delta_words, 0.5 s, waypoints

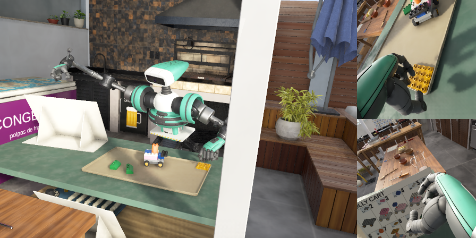R -676 229 1643, 57 57 -59, -72 1 -69, 22, tips 16 21 106, 17 73 107, 6 44 74, -10 40 66, -22 39 59. L 185 541 1263, -1 100 0, 89 1 46, 21, tips 16 -22 107, 17 -72 108, 6 -44 74, -10 -40 66, -21 -39 60. Base. Camera 568, 2 25 97, 100 -7 0

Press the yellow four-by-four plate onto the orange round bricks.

R right 0 open 1t500500500m500500500r500500500l500500499 L right 1 down 19 tipaway 0 close 2t500497500i500503500m500500500r499500500l500500500 B500500500
